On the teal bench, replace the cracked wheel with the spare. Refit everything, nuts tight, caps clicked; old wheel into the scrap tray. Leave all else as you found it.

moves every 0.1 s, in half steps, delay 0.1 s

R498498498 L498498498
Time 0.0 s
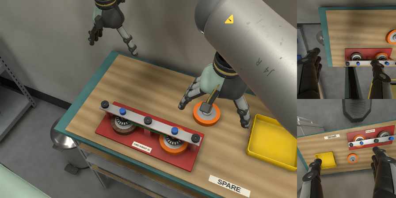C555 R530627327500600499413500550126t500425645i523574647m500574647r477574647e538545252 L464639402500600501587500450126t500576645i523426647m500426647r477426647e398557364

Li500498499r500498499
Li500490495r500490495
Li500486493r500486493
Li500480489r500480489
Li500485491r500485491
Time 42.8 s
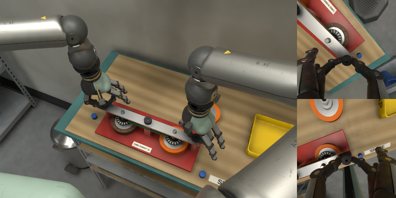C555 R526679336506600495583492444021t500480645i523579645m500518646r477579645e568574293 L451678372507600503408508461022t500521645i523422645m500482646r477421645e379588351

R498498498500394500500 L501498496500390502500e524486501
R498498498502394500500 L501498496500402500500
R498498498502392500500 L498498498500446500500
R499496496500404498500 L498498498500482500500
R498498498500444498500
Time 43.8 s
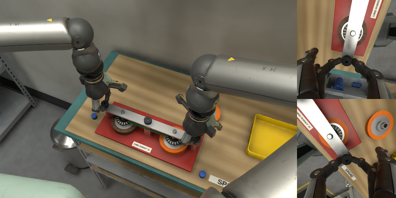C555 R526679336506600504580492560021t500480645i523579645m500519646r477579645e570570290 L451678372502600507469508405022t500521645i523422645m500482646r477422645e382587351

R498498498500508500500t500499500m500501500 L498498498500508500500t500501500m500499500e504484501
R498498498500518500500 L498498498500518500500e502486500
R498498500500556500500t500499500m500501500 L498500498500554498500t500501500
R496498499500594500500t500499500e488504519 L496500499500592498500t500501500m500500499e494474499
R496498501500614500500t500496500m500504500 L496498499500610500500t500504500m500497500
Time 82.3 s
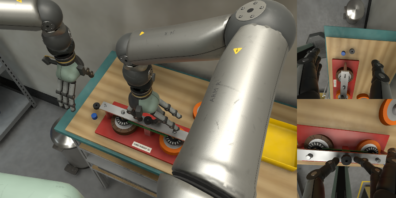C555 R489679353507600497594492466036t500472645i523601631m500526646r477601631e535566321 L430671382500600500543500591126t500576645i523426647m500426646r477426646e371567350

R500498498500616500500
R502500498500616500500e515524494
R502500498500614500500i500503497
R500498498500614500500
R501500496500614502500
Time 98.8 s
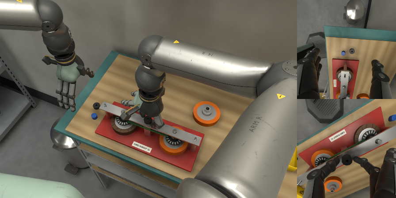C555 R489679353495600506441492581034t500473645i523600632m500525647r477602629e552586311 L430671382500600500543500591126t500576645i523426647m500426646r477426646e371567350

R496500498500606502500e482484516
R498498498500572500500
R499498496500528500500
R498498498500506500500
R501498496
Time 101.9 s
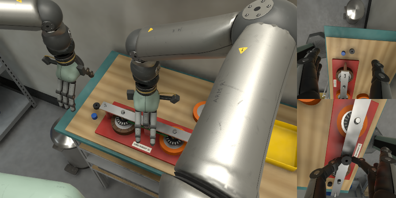C555 R489679353500600492502492400022t500479645i523589640m500519646r477579644e537564320 L430671382500600500543500591126t500576645i523426647m500426646r477426646e371566350

R501498496502382498500e481502510
R501498496500382500500
R500498498500384500500e491500505
R500498498500382498500
R500498498502382498500e500502500
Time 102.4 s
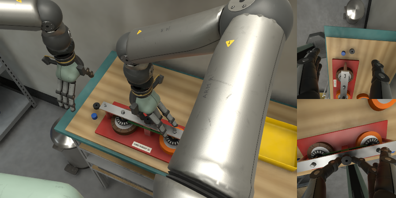C555 R489679353507600496590492457022t500479645i523589640m500519646r477578645e533561321 L430671382500600500543500591126t500576645i523426647m500426646r477426646e371566350

R501498496502382500500e513510496
R500498498500384500500e515506494
R500498498500382500500
R500498498500386500500
R500498498500420500500
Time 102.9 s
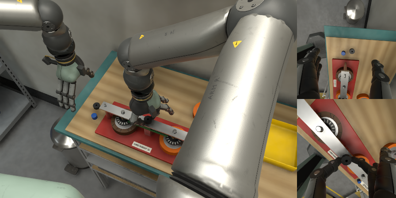C555 R489679353506600505579492561022t500479645i523589640m500519646r477578645e535560320 L430671382500600500543500590126t500576645i523426647m500426646r477426646e371567350

R498498498502464500500
hold
R498498498500500500500
hold
Rm500488496
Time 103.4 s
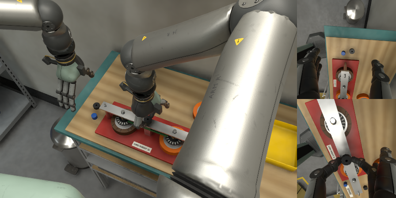C555 R489679353505600506560492580022t500479645i523589640m500519646r477578645e535558319 L430671382500600500543500591126t500576645i523426647m500426646r477426646e371566350

R498498498500502500500t500504499m500495499
R498498498500506500500t500499500m500500501
R498498500500508500500m500501500
R498498500500510500500t500499500
R500498498500542500500t500499500m500501499
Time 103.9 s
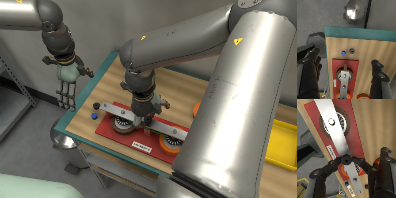C555 R489678353505600506564492577025t500478645i523589640m500520647r477578645e535558320 L430671382500600500543500591126t500576645i523426647m500426646r477426646e371566350

R500498498500584500500t500498500m500502500
R500500498500606500500t500495500i500502498m500505500r500505498
R498500498500612500500i500507495r500513493
R498500498500614500500i500508494r500516491
R500498498500614500500i500509493r500513491e499524504
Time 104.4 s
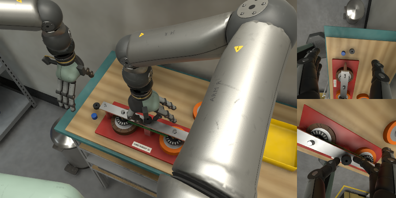C555 R489678353508600501600492504033t500474645i523593637m500525647r477586641e535564321 L430671382500600500543500591126t500576645i523426647m500426646r477426646e371566350

R500498500500616500500r500512491
R500498498500614502500i500507494r500509493
R502500498500614500500r500507495
R502500498500612500500i500504496
R500498498500614500500i500502498e519526492
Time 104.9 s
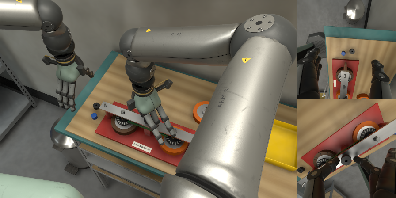C555 R489679353504600493551492414035t500473645i523602630m500525647r477602630e538571320 L430671382500600500543500591126t500576645i523426647m500426646r477426646e371567350

R500498498500614500500r500501499
R500500498500614500500e517510492
R501500496500614502500e518502488
R500496498500614502500
R501498496498614502500
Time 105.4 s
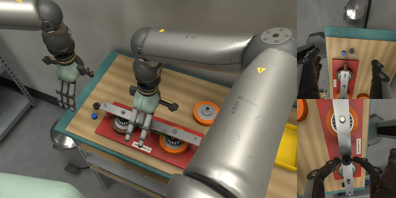C555 R489679353496600494448492415035t500473645i523602629m500525647r477601630e544576317 L430671382500600500543500591126t500576645i523426647m500426646r477426646e371566350

R501498496500612500500
R501500496500614500500e518522486
R499500496500614500500
R498498498500614500500
R498498498500578502500
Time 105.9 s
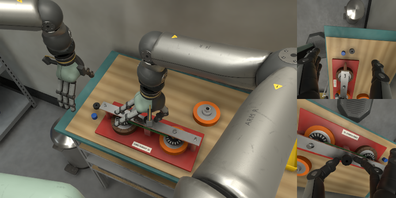C555 R489679353492600500400492505035t500473645i523602629m500525647r477601630e550582312 L430671382500600500543500591126t500576645i523426647m500426646r477426646e371566350

R498498498500534502500
hold
hold
Rt500503500m500497500
Rt500505500m500494500
Rt500505500
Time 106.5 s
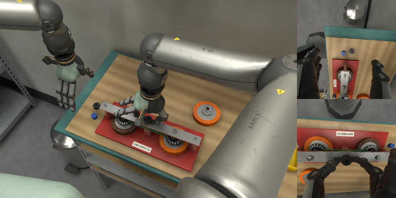C555 R489679353492600502405492530033t500474645i523602629m500524647r477601630e552585311 L430671382500600500543500591126t500576645i523426647m500426646r477426646e371566350

Rt500505500m500494500
Rt500505500m500494500
Rt500503500m500498500
Rt500503499i500499501m500494498r500501499
Rt500507497i500494505m500489495r500498502
R500498498500486500500t500509496m500485494r500494505
R500498498500444498500t500508497i500494505m500486495r500492506e489486511
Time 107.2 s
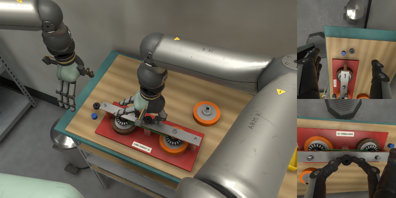C555 R489679353492600502405492529023t500479645i523601630m500519647r477601631e552585311 L430671382500600500543500591126t500576645i523426647m500426646r477426646e371566350

R500498498500406498500t500508497i500494505m500485495r500492506
R498496498500390500500i500494505r500493505
R498496500500386500500i500493505r500493504e475476521
R498498498502386500500m500486495r500494504
R498498498502386500500r500495503
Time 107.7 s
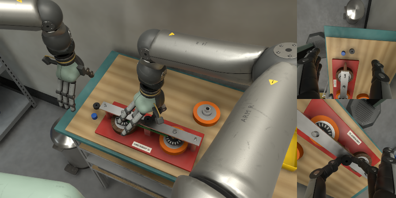C555 R489679353493600495413492451022t500479645i523592638m500519647r477589639e548580314 L430671382500600500543500591126t500576645i523426647m500426646r477426646e371566350

R498496498500386498500t500509497i500497502r500495503
R498498498500386498500e467472522
R498498498502386500500
R498496498502388500500
R498498498500386500500e468470516
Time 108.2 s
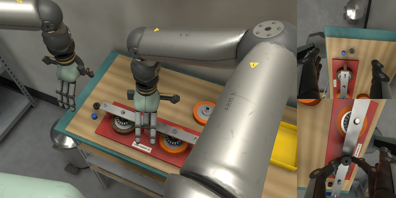C555 R489679353500600492501492400022t500479645i523587641m500518647r477583643e541573319 L430671382500600500543500591126t500576645i523426647m500426646r477426646e371566350

R498498498500386498500
R499496496502386498500
R499498496502388500500
R498498498500386500500
R498498498500386500500
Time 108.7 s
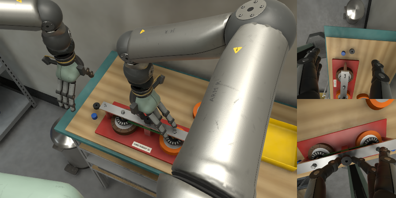C555 R489679353507600497588492453022t500479645i523587642m500518647r477583643e535565321 L430671382500600500543500591126t500576645i523426647m500426646r477426646e371566350

R501498496500386500500e498486498
R501498496502388500500
R501498496500388500500
R500496498500402498500
R499494496500444500500
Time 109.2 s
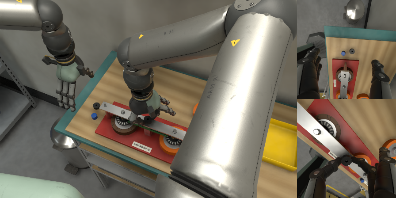C555 R489679353506600504583492555022t500479645i523587642m500518647r477583643e534559320 L430671382500600500543500591126t500576645i523426647m500426646r477426646e371566350

R498492498
hold
hold
R501494496 Lt500499500i500501500m500501500r500501500
R501488496 Lt500495500i500505500m500505500r500504500
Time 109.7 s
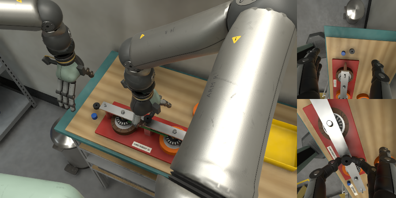C555 R489678353505600505567492574022t500479645i523587642m500518647r477583643e534557320 L430671382500600500543500591126t500576645i523426647m500426646r477426646e371566350

R498484498 Lt500492500i500508500m500508500r500508500
R502480498502504500500 Lt500490500i500510500m500510500r500510500
R521476497502524502500 Lt500490500i500510500m500510500r500510500
R541478495499552504500 Lt500492500i500510500m500510500r500510500
R564488490499580506500e567528466 Lt500493500i500510500m500510500r500510500
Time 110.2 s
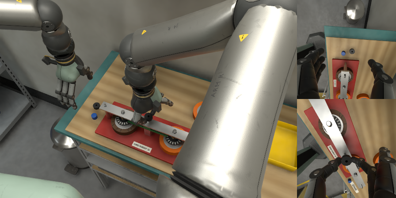C555 R491673353505600506573492568022t500479645i523587642m500518647r477583643e537555317 L430671382500600500543500591110t500565646i523438647m500437647r477437647e371566350

R582500488499598508500e580546456 Lt500494499i500511500m500511500r500511500
R590510489499606508500 Lt500494499i500511500m500511500r500511500
R590514489497608506500 L504498497t500493499i500511500m500511500r500511500
R586516489498608504500 L518496488t500492500i500504500m500505500r500505500
R586520489496610501500 L537494479t500491500i500504500m500505500r500505500
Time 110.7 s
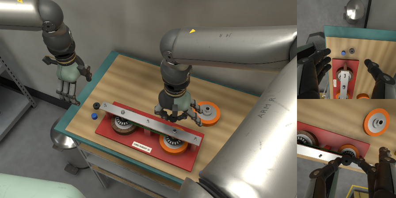C555 R512674351502600501599498485022t500479645i523587642m500518647r477583643e556563305 L431671382500600500543500591085t500556645i523453647m500453647r477453647e371567350

R588524489496610501500 L563492466t500490500i500504500r500504500
R588528489496606501500e528528469 L582492458t500501500i500501500m500501500r500501500
R586532489496606499500 L590492455t500498500i500503500m500503500r500503500
R586538491494608499500 L591492453i500501500m500502500r500501500
R584548491494608497500 L589494453t500495500m500501500
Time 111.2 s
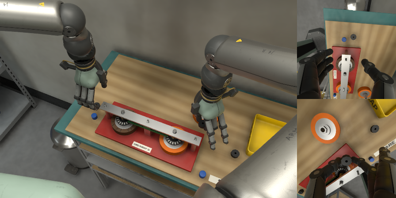C555 R536681348499600496538497408022t500479645i523587642m500518647r477583643e567572294 L449669373500600500542500591074t500549645i523458647m500458647r477458647e385567351

R580554490494602497500 L590494455t500495500
R560558491496576498500 L588496455t500500499
R535556494498546498500 L588498455t500498500i500503500m500502500r500502500
R514544498498522498500 L588504455i500501500m500500499r500500499
R502528498500506498500 L582510458t500498500m500501500r500501500
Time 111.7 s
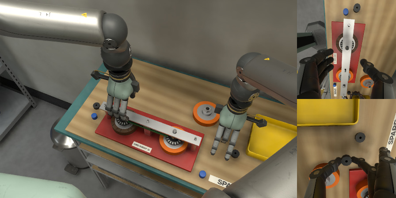C555 R554697347496600493461492408022t500479645i523587642m500518647r477583643e569583291 L474669361500600500542500591069t500545645i523459647m500459647r477459647e407570347

R496518498 L561516467t500498500m500499500r500499500
R497512496 L537520477
R496504498 L514512488
L501502496
hold
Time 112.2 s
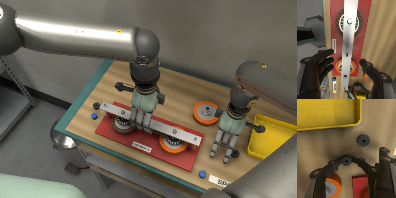C555 R555702346497600493459492409022t500479645i523587642m500518647r477583643e568586292 L489673354500600500542500591066t500543645i523460647m500459647r477459647e422574341

hold
hold
L498498498
Rt500504499m500493498 L498506500t500497500i500503500m500504500r500504500
Rt500501500m500499500 L496518499t500493500i500507500m500507500r500507500
